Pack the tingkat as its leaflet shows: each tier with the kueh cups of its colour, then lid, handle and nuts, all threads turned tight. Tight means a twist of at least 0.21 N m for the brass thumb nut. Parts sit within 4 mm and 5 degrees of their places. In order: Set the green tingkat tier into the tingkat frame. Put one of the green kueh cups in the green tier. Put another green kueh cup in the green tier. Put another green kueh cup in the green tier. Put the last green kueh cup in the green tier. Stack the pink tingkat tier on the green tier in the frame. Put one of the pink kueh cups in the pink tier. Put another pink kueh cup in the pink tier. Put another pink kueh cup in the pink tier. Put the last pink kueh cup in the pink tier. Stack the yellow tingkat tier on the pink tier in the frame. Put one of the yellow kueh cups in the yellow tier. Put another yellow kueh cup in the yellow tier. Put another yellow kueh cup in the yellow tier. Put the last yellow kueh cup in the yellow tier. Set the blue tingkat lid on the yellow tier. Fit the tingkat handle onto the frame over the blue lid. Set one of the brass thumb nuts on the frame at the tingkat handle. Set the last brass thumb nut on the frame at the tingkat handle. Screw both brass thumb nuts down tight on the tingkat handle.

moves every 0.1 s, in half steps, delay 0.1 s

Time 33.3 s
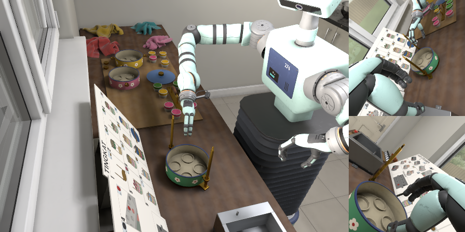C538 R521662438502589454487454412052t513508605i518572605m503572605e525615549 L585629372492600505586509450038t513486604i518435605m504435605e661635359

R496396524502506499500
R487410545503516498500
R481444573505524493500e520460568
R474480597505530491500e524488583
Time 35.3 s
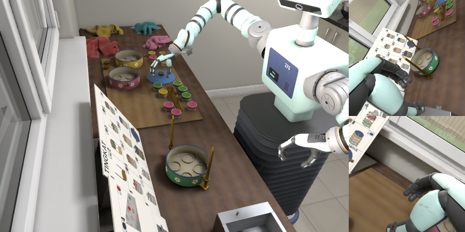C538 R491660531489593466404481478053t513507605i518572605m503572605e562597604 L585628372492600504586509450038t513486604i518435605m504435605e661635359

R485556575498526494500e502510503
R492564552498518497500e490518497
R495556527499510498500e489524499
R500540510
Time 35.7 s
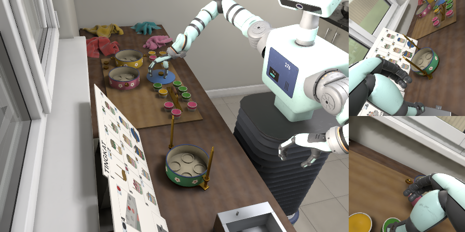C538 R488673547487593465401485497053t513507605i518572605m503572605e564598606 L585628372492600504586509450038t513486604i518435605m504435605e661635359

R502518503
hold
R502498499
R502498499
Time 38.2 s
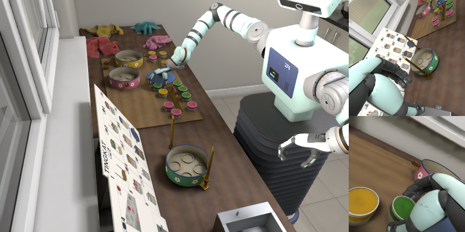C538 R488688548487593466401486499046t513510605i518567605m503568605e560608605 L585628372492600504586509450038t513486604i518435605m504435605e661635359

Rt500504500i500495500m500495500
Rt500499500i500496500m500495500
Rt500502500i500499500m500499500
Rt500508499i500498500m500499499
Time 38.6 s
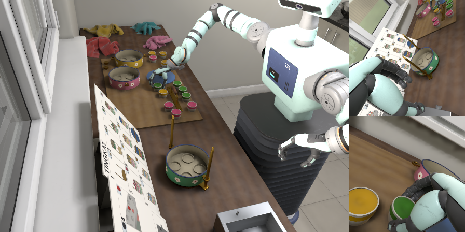C538 R487688548487593466401486499040t513511605i518563605m503564606e560608605 L585628372492600504586509450038t513486604i518435605m504435605e661635359

Rt500513498i500496499m500499499
R501494502i500495499m500498499
R501480502t501512498i500492499m500494499
R503460500t501510499
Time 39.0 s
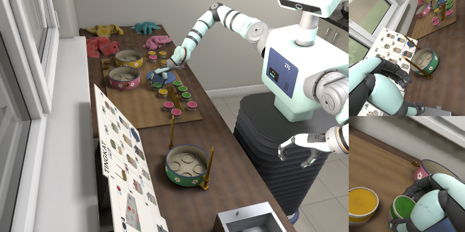C538 R487687548487593466401486499038t513514604i518563605m503565605e560608605 L585628372492600504586509450038t513486604i518435605m504435605e661635359

R503438498i499492499
R506420488t501511499i499494499
R509416463499502498500
R512424437
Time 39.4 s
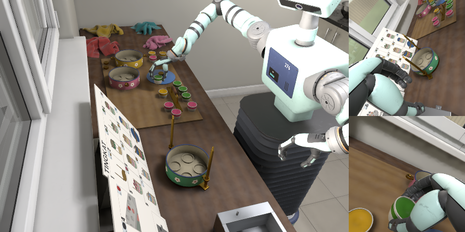C538 R488673546487593466401486499037t513513605i518561605m503563605e563600606 L585628372492600504586509450038t513486604i518435605m504435605e661635359

R515440419
R516452406500502500500
R516458404e449506464 Le500502500
R517460402e443506456
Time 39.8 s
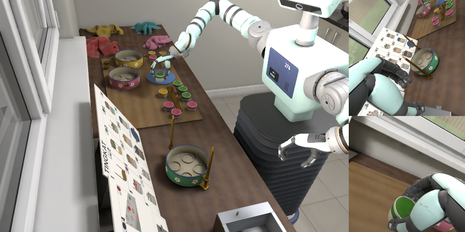C538 R491661527487593466401487501037t513513605i518561605m503563605e558599603 L585628372492600504586509450038t513486604i518435605m504435605e661635359

R519460401e442508452
R520460403500502500500e439506441
R522460404t499511498m501495499e440502433
R523460406498502501500
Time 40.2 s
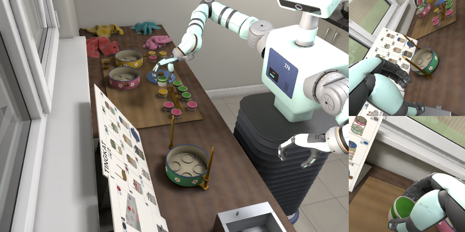C538 R494653505487593466401487502037t513513605i518561605m503563605e546600592 L585628372492600504586509450038t513486604i518435605m504435605e661636359

R526460406498502501500
R526460406
R528460407500502500500
R528460407
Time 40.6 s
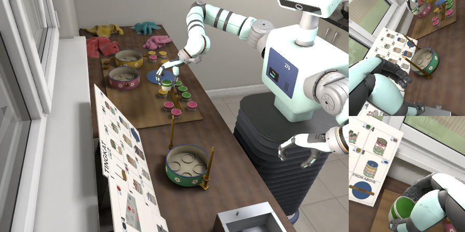C538 R499644483486593466401486503037t512513604i518561605m503564605e534599575 L585628372492600504586509450038t513486604i518435605m504435605e661635359

R531458407e475468400
R532460408498502501500e482470400
R532462408e489476399
R531466407500502500500
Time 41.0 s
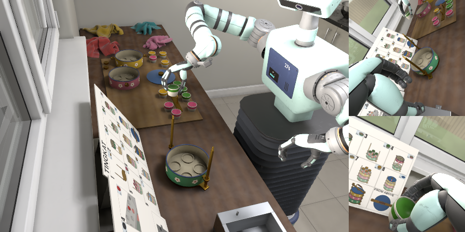C538 R506636462485593467401486505037t512513604i518561605m503564605e527593553 L585629372492600504586509450038t513486604i518435605m504435605e661635359

R530470405
R529476404497502500500
R527480402t501511499
R527486402498502501500
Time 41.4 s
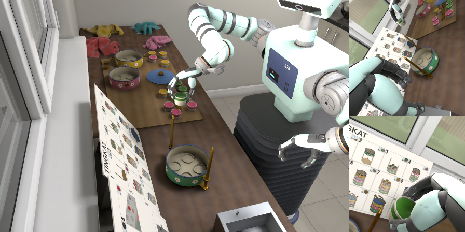C538 R512631440485593467401487507037t512513604i518561605m503564605e528588530 L585629372492600504586509450038t513486604i518435605m504435605e661635359

R527490402
R526496401498502501500
R525506402
R524518410
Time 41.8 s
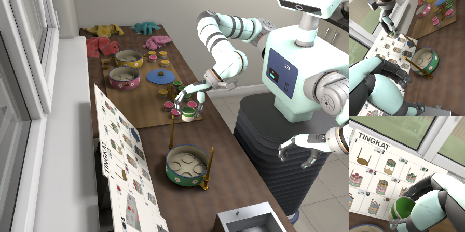C538 R517630417485593468401487508037t513513605i518561605m503564605e536588507 L585629372492600504586509450038t513486604i518435605m504435605e661635359

R517550438
R508582468
R500598490
R498604501
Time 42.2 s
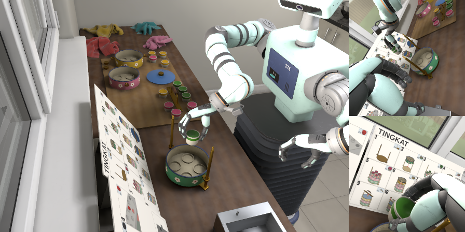C538 R520644404484593467401486508037t513513605i518561605m503564605e543597492 L585629372492600504586509450038t513486604i518435605m504435605e661635359

R501604504e506558488
R502600503
R502592503
R502580503500502500500
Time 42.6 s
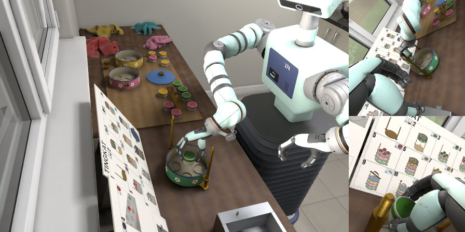C538 R520667404484593467401486508037t513513605i518561605m503564605e544610490 L585628372492600504586509450038t513486604i518435605m504435605e661635359

R501558504
R501538504
R502518503
hold
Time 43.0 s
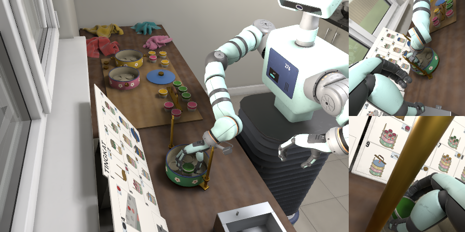C538 R520680404484593467401486509037t513513605i518561605m503564605e546619488 L585629372492600504586509450038t513486604i518435605m504435605e661635359

hold
Rt502512498
hold
hold
R501494504
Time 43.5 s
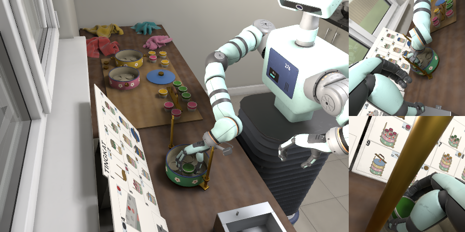C538 R520680404484593467401486509037t514513605i518562605m503564605e547620488 L585629372492600504586509450038t513486604i518435605m504435605e661635359

hold
R501496504
Rt500511499
hold
hold
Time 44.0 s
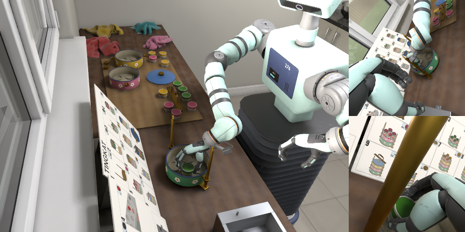C538 R520680405484593467401486509037t514514605i518562605m503564605e546620489 L585629372492600504586509450038t513486604i518435605m504435605e661635359

R501500502504500499500
R503504500510500500500
R502510499513500500500
R502514496512500499500t499511498
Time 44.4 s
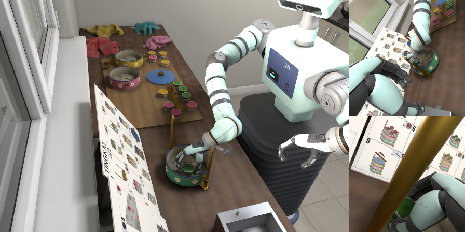C538 R520681405484594471401486509037t514513605i518562605m503564605e548620487 L585629372492600504586509450038t513486604i518435605m504435605e661635359

R502516499507500499500
R501516504
R501508504
hold
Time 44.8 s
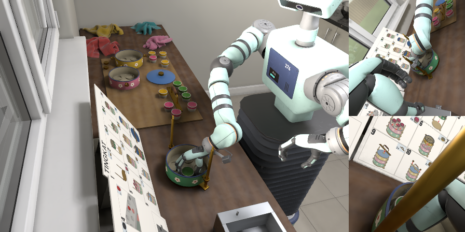C538 R520685404485596477401486508037t513513605i518562605m503564605e552623484 L585629372492600505586509450038t513486604i518435605m504435605e661635359

R502496503
hold
Rt500508499i500496499m501496499
Rt500503500i500499500m500499500
Rt500499500i500501500m500501500
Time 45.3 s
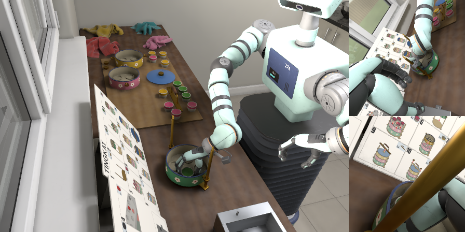C538 R520685404485596477401486508037t513513605i518562605m503564605e552624484 L585629372492600504586509450038t513486604i518435605m504435605e661635359

Rt500499500i500501500m500501500
R502494503t500498500i500502500m500502500
R502478503t500498500i500503500m500502500
R500458503t500495500i500507500m500506500
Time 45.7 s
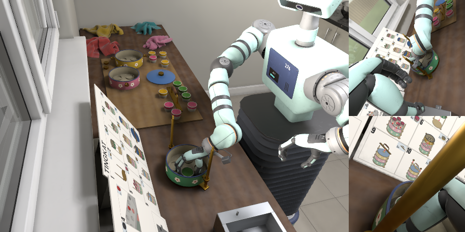C538 R520685404485596476401486508041t513511605i518563605m503566606e552624484 L585629372492600504586509450038t513486604i518435605m504435605e661635359

R500436503t500495500i500508500m500506500
R502416503
R502402503
R501392504e491428505
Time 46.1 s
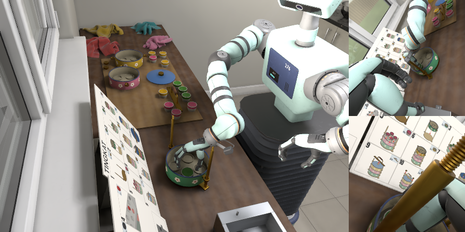C538 R520672404485596476401486508052t513507605i518571605m503572606e548617486 L585629372492600505586509450038t513486604i518435605m504435605e661635359

R502390503e498420501
R502390506e501428504
R501400524503492498500e484436525
R501412550506484498500e464444551
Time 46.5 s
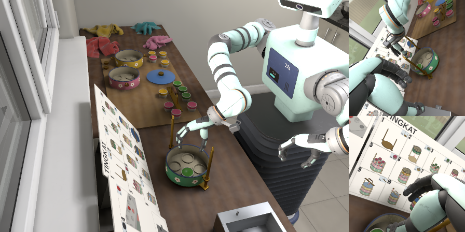C538 R520649404485596476401486508054t513506605i518572605m503572606e546600488 L585629372492600505586509450038t513486604i518435605m504435605e661635359

R501448578508476497500e443472580
R501480601509470498500t500501500e435492602
R501498611512468499500e441502610
R502504610513468497500
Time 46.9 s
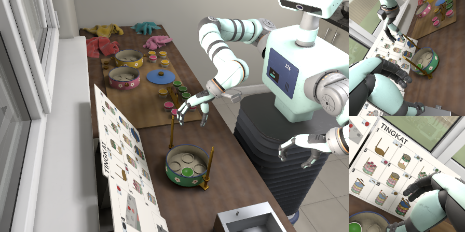C538 R520637420490597479401487490054t513506605i518572605m503572606e535592506 L585629372492600505586509450038t513486604i518435605m504435605e661635359

R500510607513466497500
R496516608512466499500
R493520607512466499500
R490526607513466500500
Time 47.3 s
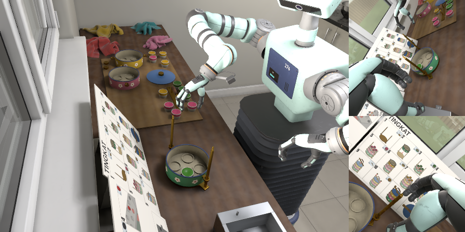C538 R520639443494599485407490464053t513507605i518572605m503572606e527594531 L585629372492600505586509450038t513486604i518435605m504435605e661636359

R485530604513466500500
R482534603511466501500
R485536604511466504500
R488536601511468504500
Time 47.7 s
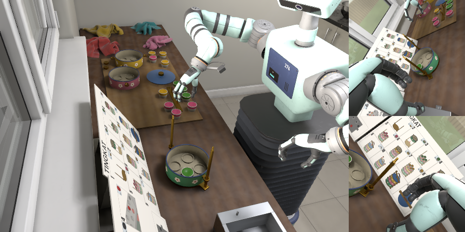C538 R517646466496600493420493441053t513507605i518572605m503572606e527601558 L585629372492600505586509450038t513486604i518435605m504435605e661636359

R495536601511468504500
R503536602511468504500
R509534602509468505500
R513532601509468505500
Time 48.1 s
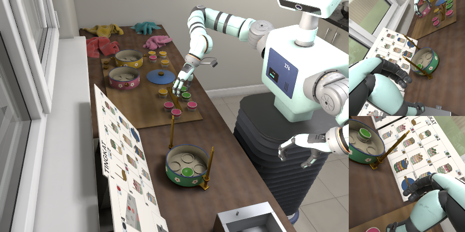C538 R516654489493600499437495422053t513507605i518572605m503572606e537605582 L585628372492600505586509450038t513486604i518435605m504435605e661636359

R521532601509470505500
R525532600508470507500
R525532600508470507500
R523536594507470505500
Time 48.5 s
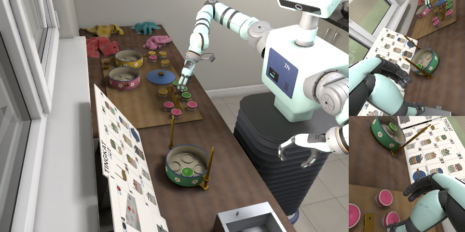C538 R520662511488599503457498410053t513507605i518572605m503572606e554601600 L585628372492600505586509450038t513486604i518435605m504435605e661636359

R520548574505476503500
R514558553504484505500
R508552529502492503500
R503538510
